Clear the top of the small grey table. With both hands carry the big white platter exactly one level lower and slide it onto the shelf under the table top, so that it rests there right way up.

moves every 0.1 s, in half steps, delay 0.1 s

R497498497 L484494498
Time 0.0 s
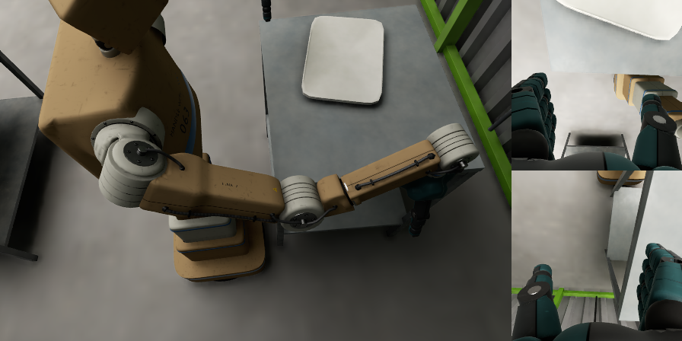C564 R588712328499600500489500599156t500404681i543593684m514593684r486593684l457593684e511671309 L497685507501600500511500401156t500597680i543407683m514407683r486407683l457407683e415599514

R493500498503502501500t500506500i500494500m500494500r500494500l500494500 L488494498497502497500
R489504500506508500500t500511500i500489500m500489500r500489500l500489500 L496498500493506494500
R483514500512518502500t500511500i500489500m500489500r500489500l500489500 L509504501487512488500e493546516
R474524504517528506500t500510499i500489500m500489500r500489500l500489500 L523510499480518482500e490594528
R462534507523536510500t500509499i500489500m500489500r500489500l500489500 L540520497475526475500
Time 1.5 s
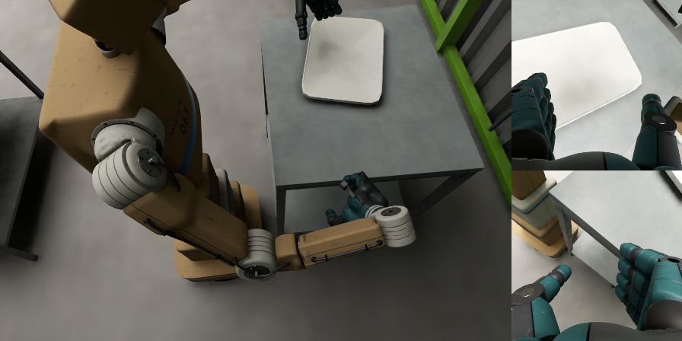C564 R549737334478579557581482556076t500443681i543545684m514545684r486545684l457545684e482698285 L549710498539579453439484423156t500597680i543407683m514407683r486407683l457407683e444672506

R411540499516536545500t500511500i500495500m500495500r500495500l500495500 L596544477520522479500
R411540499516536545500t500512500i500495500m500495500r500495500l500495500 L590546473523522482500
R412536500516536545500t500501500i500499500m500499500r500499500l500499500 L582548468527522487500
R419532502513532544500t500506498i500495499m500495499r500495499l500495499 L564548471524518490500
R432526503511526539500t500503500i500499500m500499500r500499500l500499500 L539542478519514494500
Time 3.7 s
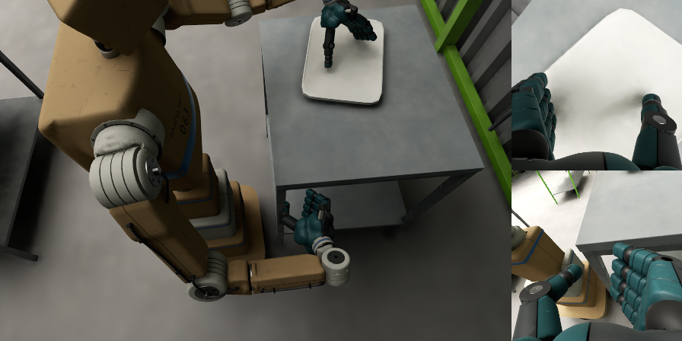C564 R518749336471552581595528515052t500460680i543537683m514537683r486537683l457537683e454709277 L575733490540583461420511441156t500597680i543407683m514407683r486407683l457407683e470678486

L497516497
L496518495500500500500
L493520494
L487524490498498501500
L477526481
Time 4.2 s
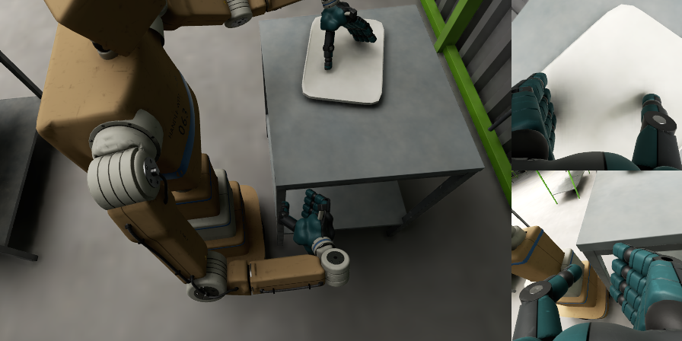C564 R518749335471551581595528516052t500460680i543537683m514537683r486537683l457537683e454709277 L575734490541583462420512441156t500597680i543406683m514406683r486406683l457406683e471678485

L464528469497496499500
L447528454496494495500l500503501
L431528441495492493500
L425530435495490493500l500504502
L424530433495490493500l500505502
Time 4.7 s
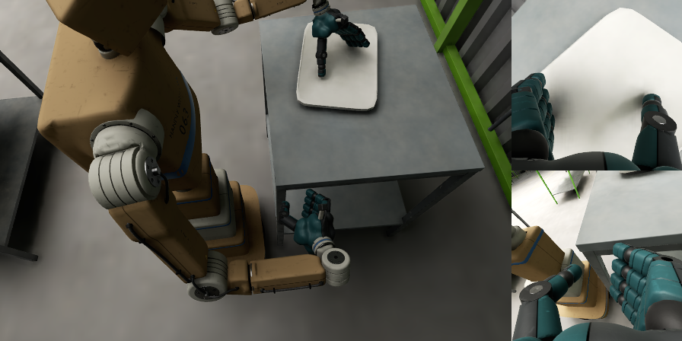C564 R518749336471551581595528516052t500460680i543537683m514537683r486537683l457537683e454709277 L566734480544581462423512437156t500597680i543404682m514404682r486404682l457404682e458687487

L424528433495490493500t500498501
L424528433495490493500l500506503
L424530433494490491500l500507503
L425528435494490491500
L422528434497490493500l500508503
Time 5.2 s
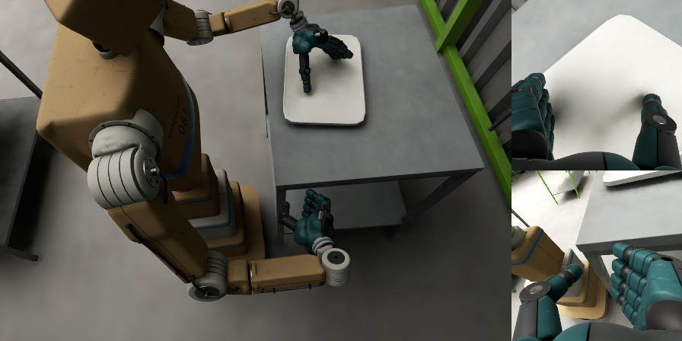C564 R518749336471551581595528516052t500460680i543537683m514537683r486537683l457537683e455709277 L549734464552576461429513430156t500597680i543404682m514404682r486404682l457404682e435698486

L425528435497490493500l500509503
L425528435497490493500l500509504
L424528438497490493500t500498501l500510504
L423526436497488493500
L424526438499488492500l500511504
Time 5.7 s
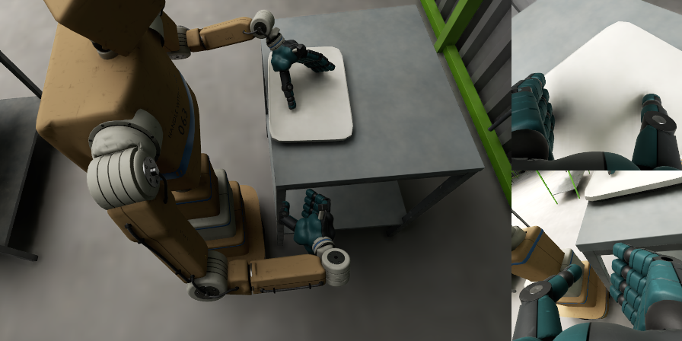C564 R518749336471551581595528516052t500460680i543537683m514537683r486537683l457537683e455709277 L532734447560571462436514425156t500597680i543404682m514404682r486404682l457404682e414706479

L426526437499490492500l500512504
L426526439499490492500t500498501l500512505
L426524439499490492500l500513505
L426524439500490494500
L433526445500492494500l500513505
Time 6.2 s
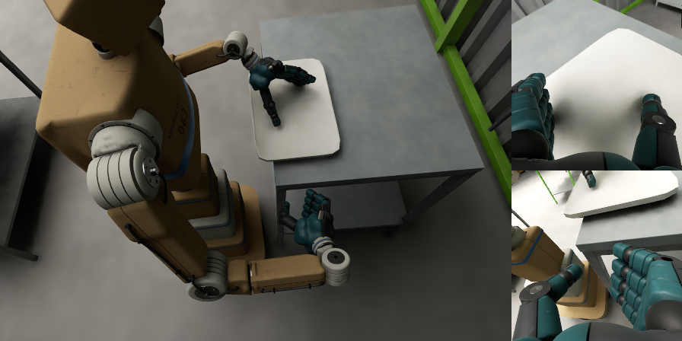C564 R518749336471551581595528516052t500460680i543537683m514537683r486537683l457537683e455709277 L515734431568564465444515419156t500597680i543404683m514404683r486404683l457404683e393714455

L440526453500492496500t500498501l500514505
L454526466501494497500
L467528476l500515505
L478528489503498501500
hold
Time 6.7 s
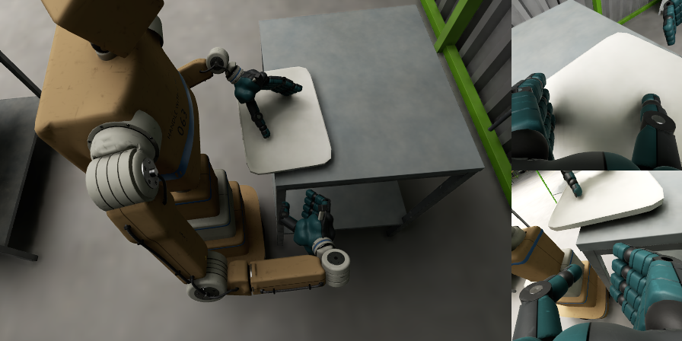C564 R518750335471551581595528516052t500460680i543537683m514537683r486537683l457537683e455709277 L505734421572561467449516416156t500596681i543405683m514405683r486405683l457405683e379712422

Ll500516506
hold
Lt500498500m500502501r500502501l500515505
L489520500t500494500i500508501m500508501r500508501l500511502
R496498501 L488510503t500488500i500514501m500514501r500514501l500515501
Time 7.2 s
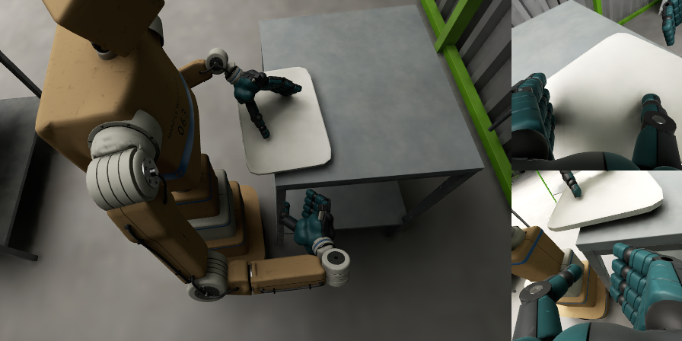C564 R518749335471551581595528516052t500460680i543537683m514537683r486537683l457537683e455709277 L505734421572560467449516416156t500596680i543405683m514405683r486405683l457405683e379712422

R494498502501500502500 L488492520504494500500t500488500
R493498503501502504500 L487474544504486499500t500487500i500513500m500513500r500513500l500513500
R490500506500504506500 L484466573502478495500t500489500i500512500m500512500r500512500l500512500
R487500505501504508500 L479472599502474493500t500489500i500511500m500511500r500511500l500511500
R484500504501506508500 L472480604499476492500t500489500i500512500m500512500r500512500l500512500
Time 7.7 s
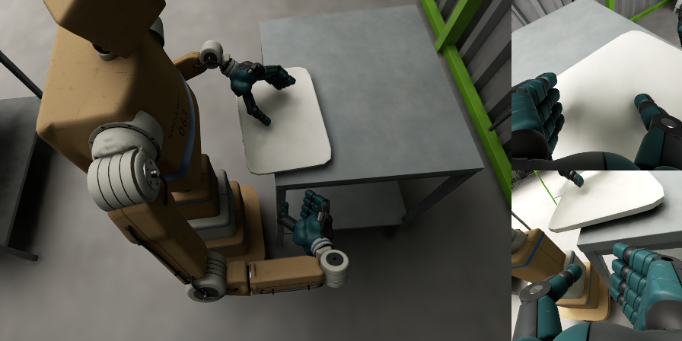C564 R517750336471550582594532514052t500460680i543537683m514537683r486537683l457537683e454710277 L502729432576561477458518411130t500581681i543425684m514425684r486425684l457425684e374710431

R486502503501506508500 L467478595498482490500t500489500i500512500m500512500r500512500l500512500
R486504501502506510500 L461476580497488493500t500489500i500512500m500512500r500512500l500512500
R486504501504506511500 L453482555496498500500t500489500i500512500m500512500r500512500l500512500
R486502501504506509500 L445488535495506504500t500489500i500512500m500512500r500512500l500512500
R486502501502506510500 L438496527497510510500t500489500i500512500m500512500r500512500l500512500
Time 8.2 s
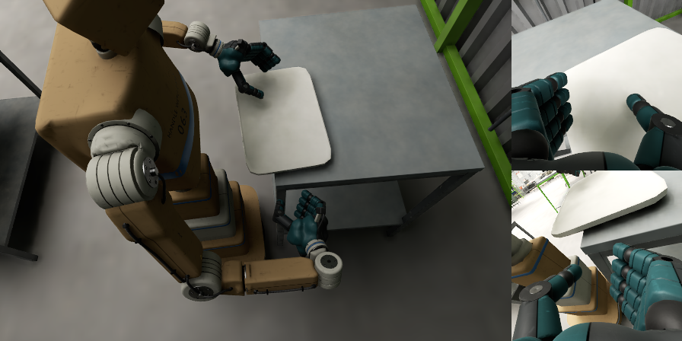C564 R513751337471545585591540510052t500460680i543537683m514537683r486537683l457537683e451710277 L492725453579558481467515407098t500566681i543442684m514442684r486442684l457442684e359683478

R482502503503508514500 L421516523501514519500t500489500i500512500m500512500r500512500l500512500
R477504503505510517500 L409534521505516528500t500489500i500512500m500512500r500512500l500512500
R475506501503510518500 L405546527511516534500t500489500i500511500m500511500r500511500l500511500
R477506501503510518500 L411550535516514535500t500489500i500505500m500505500r500505500l500505500
R477504503506510519500 L416552548520510533500t500488500i500504500m500504500r500504500l500504500
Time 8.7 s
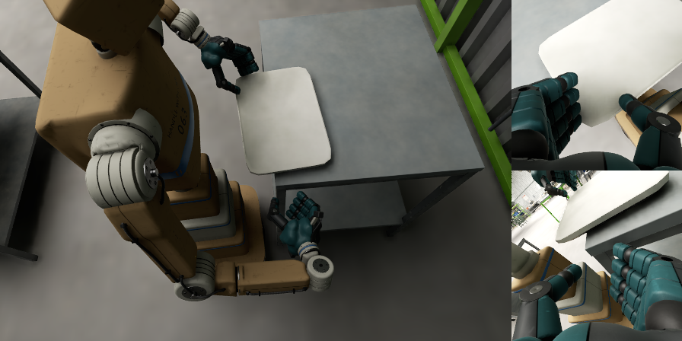C564 R508752338472539588585552504052t500460680i543537683m514537683r486537683l457537683e447711277 L471733459561575475452510413067t500552681i543459684m514459684r486459684l457459684e365642504

R477504503506510519500 L422550559520506533500t500499500i500501500m500501500r500501500l500501500
R477504501505510517500 L432546568521502531500t500491498i500507499m500507499r500507499l500507499
R477504501504510520500 L439542580520498529500t500497500i500502500m500502500r500502500l500502500
R477504501504510520500 L448538587519492527500t500495500
R478504500504510520500 L456534590518488525500t500493499i500502500m500502500r500502500l500502500
